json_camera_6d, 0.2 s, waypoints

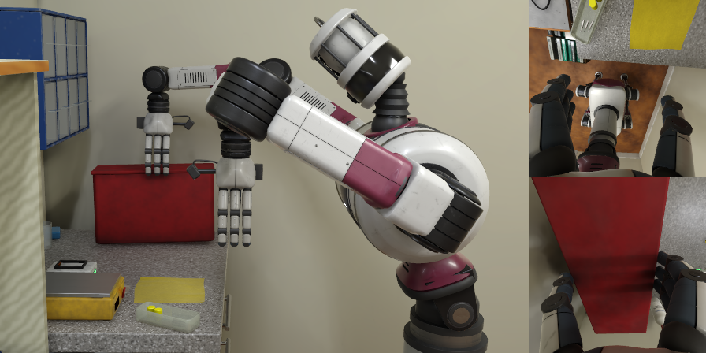R -290 -30 1733, -3 98 18, 11 18 -98, 120, tips 0 -77 144, 23 61 147, 0 61 147, -23 61 147. L -60 104 1276, -2 98 19, -4 -19 98, 126, tips 0 76 145, 23 -74 147, 0 -74 147, -23 -74 147. Camera 516, 3 -98 -19
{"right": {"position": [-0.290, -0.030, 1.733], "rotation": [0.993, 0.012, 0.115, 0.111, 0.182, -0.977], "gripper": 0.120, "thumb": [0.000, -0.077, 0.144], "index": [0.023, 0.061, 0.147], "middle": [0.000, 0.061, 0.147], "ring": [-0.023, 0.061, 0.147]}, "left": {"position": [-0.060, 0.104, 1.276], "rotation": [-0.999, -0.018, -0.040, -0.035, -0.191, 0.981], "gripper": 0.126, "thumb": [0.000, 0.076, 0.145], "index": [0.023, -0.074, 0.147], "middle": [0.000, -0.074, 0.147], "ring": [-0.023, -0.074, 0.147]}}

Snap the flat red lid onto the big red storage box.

{"right": {"position": [-0.291, -0.022, 1.734], "rotation": [0.992, 0.013, 0.125, 0.120, 0.186, -0.975], "gripper": 0.105, "thumb": [0.000, -0.041, 0.152], "index": [0.023, 0.043, 0.148], "middle": [0.000, 0.043, 0.148], "ring": [-0.023, 0.043, 0.149]}, "left": {"position": [-0.061, 0.105, 1.277], "rotation": [-0.999, -0.019, -0.040, -0.036, -0.189, 0.981], "gripper": 0.126, "thumb": [0.000, 0.076, 0.145], "index": [0.023, -0.074, 0.147], "middle": [0.000, -0.074, 0.147], "ring": [-0.023, -0.074, 0.147]}}
